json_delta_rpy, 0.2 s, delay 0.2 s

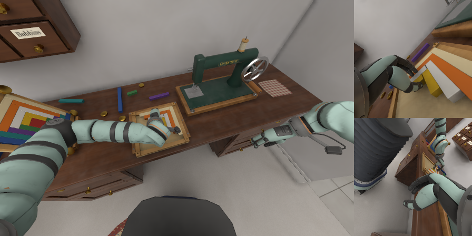R 399 -307 76, 0 0 -100, 0 100 0, 26, tips 13 20 104, 20 59 105, 6 59 105. L 533 122 32, 33 11 -94, -88 -32 -35, 25, tips 13 -20 104, 20 -58 105, 5 -58 105. Base. Head 3 41. Camera 208 3 512, 57 4 -82, 5 -100 -1

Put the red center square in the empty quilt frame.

{"left": {"position": {"x": -0.6, "y": -0.8, "z": 0.7}, "grip": 0.32}}
